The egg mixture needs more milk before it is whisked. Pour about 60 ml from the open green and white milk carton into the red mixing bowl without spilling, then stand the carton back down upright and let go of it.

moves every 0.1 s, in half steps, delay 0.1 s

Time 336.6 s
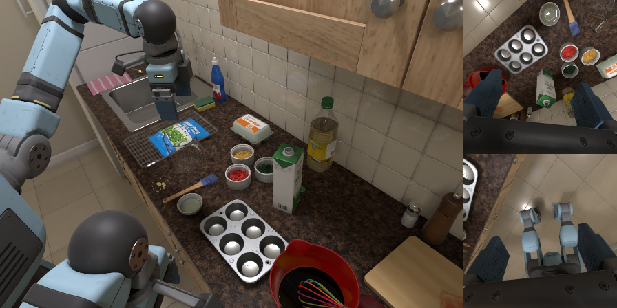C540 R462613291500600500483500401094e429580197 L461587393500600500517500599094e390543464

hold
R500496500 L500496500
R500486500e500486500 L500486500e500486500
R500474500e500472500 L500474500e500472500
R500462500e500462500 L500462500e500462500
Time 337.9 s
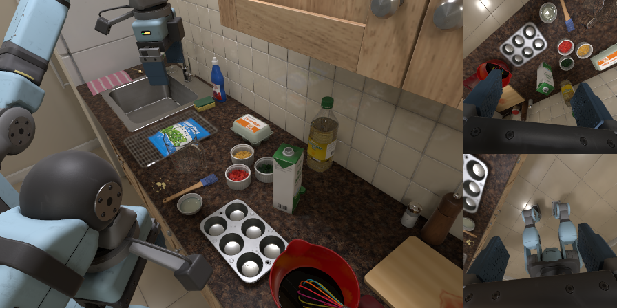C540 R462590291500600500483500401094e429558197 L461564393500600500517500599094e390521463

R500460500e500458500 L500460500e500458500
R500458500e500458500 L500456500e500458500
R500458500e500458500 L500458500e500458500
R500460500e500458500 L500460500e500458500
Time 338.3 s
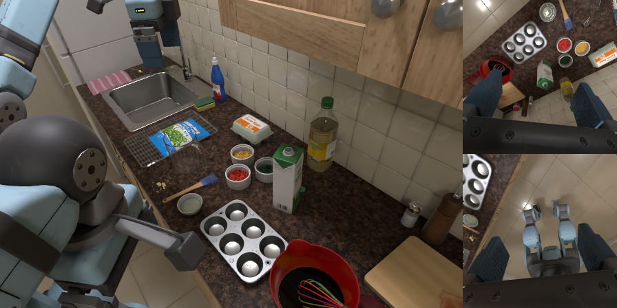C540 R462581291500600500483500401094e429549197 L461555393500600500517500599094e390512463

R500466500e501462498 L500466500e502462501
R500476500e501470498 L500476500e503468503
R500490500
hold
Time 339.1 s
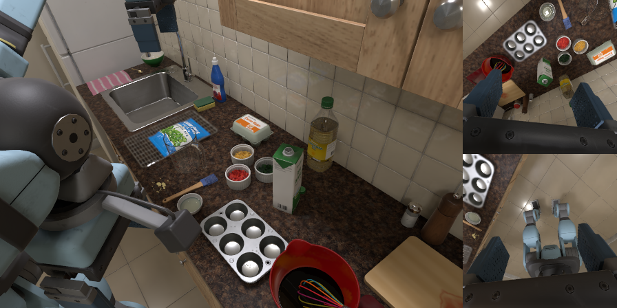C540 R462576291500600500483500401094e429543197 L461550393500600500517500599094e390506464

L493550525498516482500
L487576540494522475500
L487590548495528468500
L487578540497526473500
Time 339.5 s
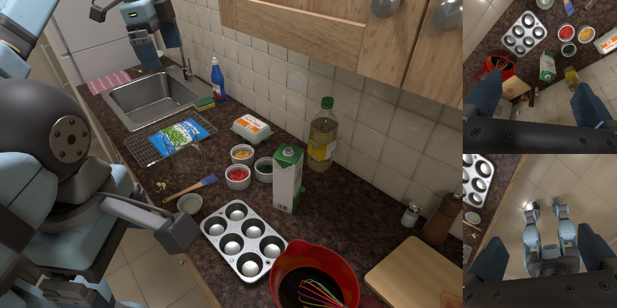C540 R462576291500600500483500401094e429543197 L459565401518598495532498595094e385527478

L493556525499518480500
L494542515499514485500
L495540513499514487500
L496546516499516485500
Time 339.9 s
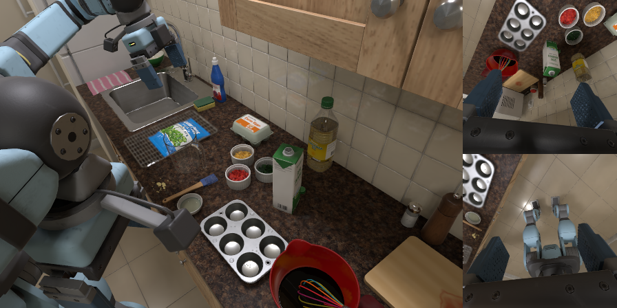C540 R462576290500600500483500401094e429543197 L458576405530595491544495590094e383557485

L497566520504524482500e506702489
L496588522508532479500e478698473
L499602515516540480500
L503606499526546482500
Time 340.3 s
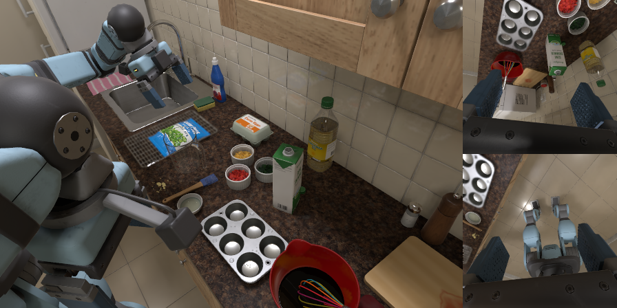C540 R463576291500600500483500401094e429543197 L457594409541590487562483576094e379599480

L509606488532550482500
L512606485533550485500e465532491
L516602485536548488500e484510498
L521598482538546489500
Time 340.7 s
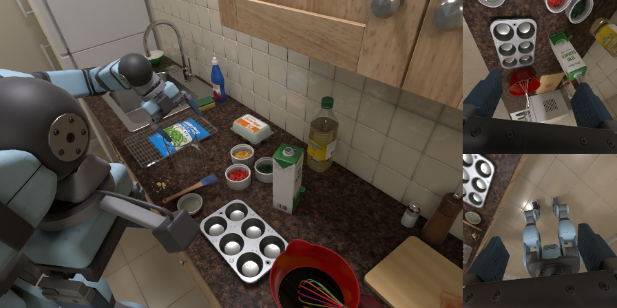C540 R462576291500600500483500401094e429542197 L460617406548587493581459541094e372606479

L527586480542540490500e533470508
L533568480543532492500e550514486
L540552478544526495500e558564459
L551542476550520497500e573586440
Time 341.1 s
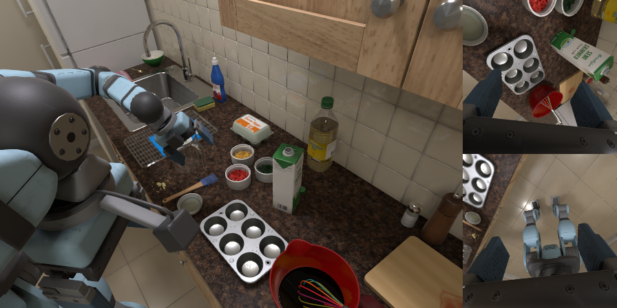C540 R462576291500600500483500401094e429542197 L467633402553584508584446503094e381610475

L561534473558516498500e589576431
L566528471560512499500
L567524469561512497500
L565522468561512497500
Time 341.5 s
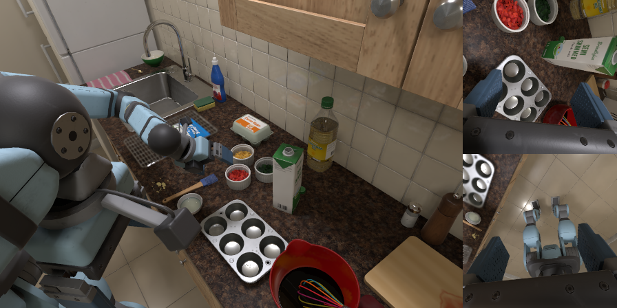C540 R463576291500600500483500401094e430542197 L481640395557573538582451470094e401624460

L564522470561512497500
L564522470559512496500
L565522468558512498500
L566520467560512499500
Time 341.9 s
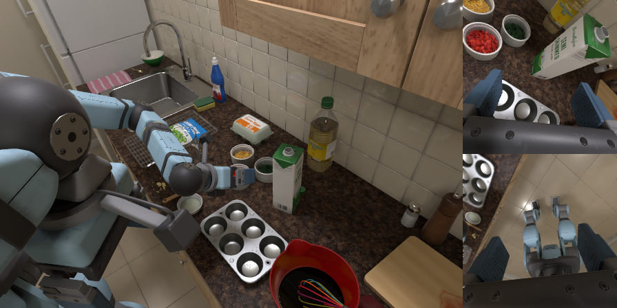C540 R462576291500600500483500401094e429542197 L495644388563548561577470444094e416627447

L566520467558512498500
L555518471550510497500
L544514478541510498500
L533510485530508498500
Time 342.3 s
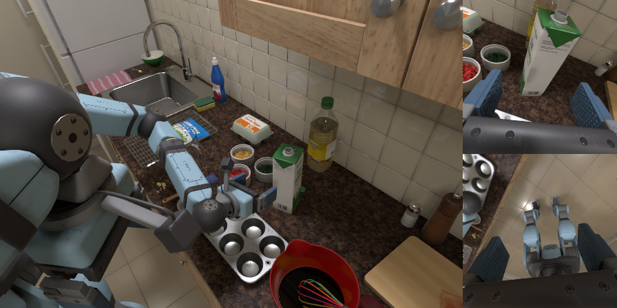C540 R463576291500600500483500401094e430542197 L508648382569521570572494431094e427627436

L523508489520504499500
L511504493509502499500
hold
hold
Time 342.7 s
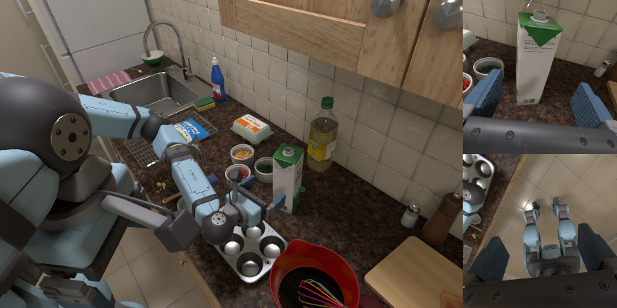C540 R462576291500600500483500401094e429542197 L511649380570514570571500429094e429627433

hold
hold
L508506507503494499500
L517512517506488496500
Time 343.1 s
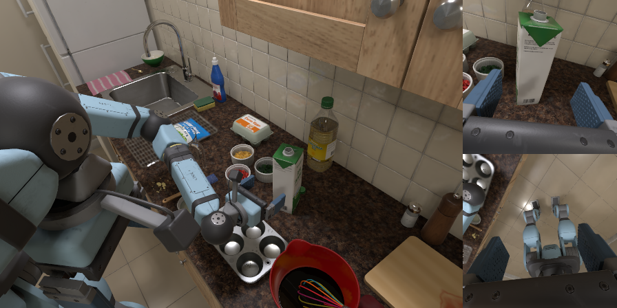C540 R462576291500600500483500401094e429542197 L511649381569513571572500431094e429627433

L528520529509482493500
L534524536512476491500
L537526544512476491500
L538528546509480493500
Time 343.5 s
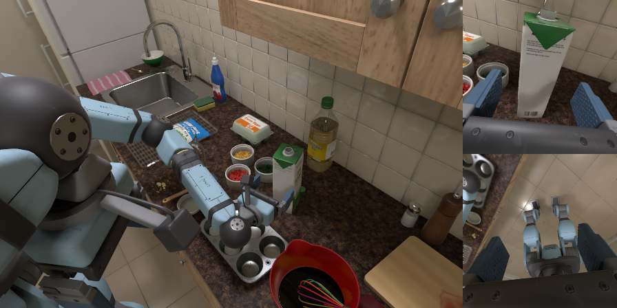C540 R462576291500600500483500401094e430542197 L519654388557503582582500443094e432629427

L536530552506488496500
L534530553
L529526549
L523522541500500500497
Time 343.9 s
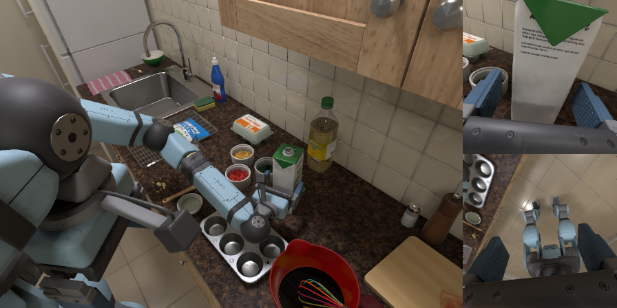C540 R462576291500600500483500401094e429542197 L526661399552499585585500448094e433629425

L517518530
L512512519
L507506511497500501497
hold
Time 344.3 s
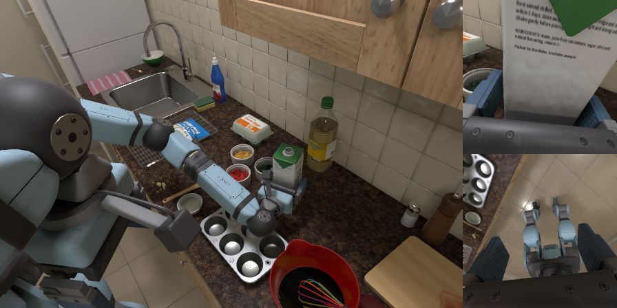C540 R462576291500600500483500401094e429542197 L529663404552500585585500448088e433629425

L500500500500500500497
L498500499
L498500499500500500497
L500500500
